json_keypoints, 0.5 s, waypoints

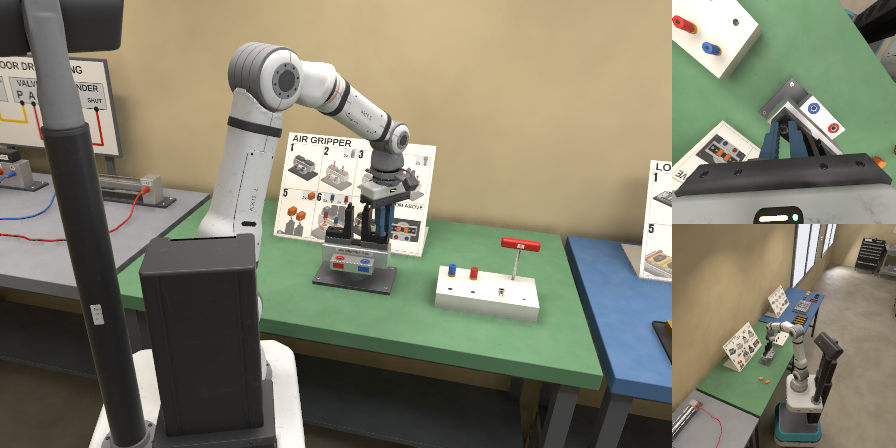R 339 -358 141, 0 0 -100, -44 90 0, 12. Base. Camera -727 -76 678, 89 -14 -43, -15 -99 2
{"arm": {"points": [339.5, -358.1, 261.0, 346.3, -372.8, 141.0, 331.9, -343.9, 141.0]}, "base": [0.0, 0.0, 0.000]}

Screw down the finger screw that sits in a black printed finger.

{"arm": {"points": [340.4, -357.3, 260.8, 326.3, -376.1, 140.8, 354.4, -339.3, 140.7]}, "base": [0.2, 0.0, 0.000]}
